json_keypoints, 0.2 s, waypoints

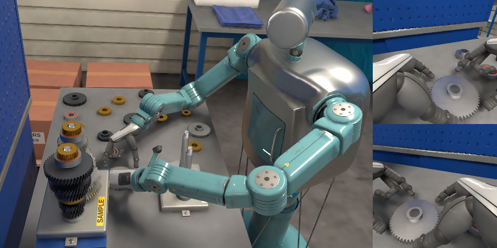R 623 -77 31, 17 62 -77, 97 -26 0, 57, tips 15 -2 125, 15 96 125, 6 44 74. L 643 -2 31, -17 -62 -77, -97 26 0, 57, tips 15 2 124, 15 -96 125, 6 -44 74. Base. Camera 869 875 879, -36 -74 -57, -92 38 10
{"right": {"points": [602.7, -151.5, 123.2, 585.5, -67.3, 31.1, 659.9, -86.9, 31.4], "thumb": [15.2, -2.3, 124.5], "index": [15.3, 95.7, 125.2], "middle": [6.2, 43.7, 74.4]}, "left": {"points": [663.2, 72.5, 123.5, 605.7, 8.0, 31.7, 680.2, -11.8, 31.3], "thumb": [15.0, 2.1, 124.5], "index": [15.1, -95.9, 125.1], "middle": [5.9, -43.9, 74.3]}, "base": [0.0, 0.0, 0.000]}

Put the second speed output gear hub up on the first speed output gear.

{"right": {"points": [604.6, -148.2, 109.4, 589.2, -64.2, 17.2, 661.0, -83.9, 17.4], "thumb": [15.2, -0.3, 124.5], "index": [15.3, 91.7, 125.2], "middle": [6.2, 43.3, 73.8]}, "left": {"points": [663.0, 70.7, 110.0, 606.9, 6.0, 18.1, 678.8, -13.2, 17.8], "thumb": [15.0, 0.1, 124.5], "index": [15.1, -91.9, 125.1], "middle": [5.9, -43.9, 74.4]}, "base": [-0.2, -0.5, 0.000]}
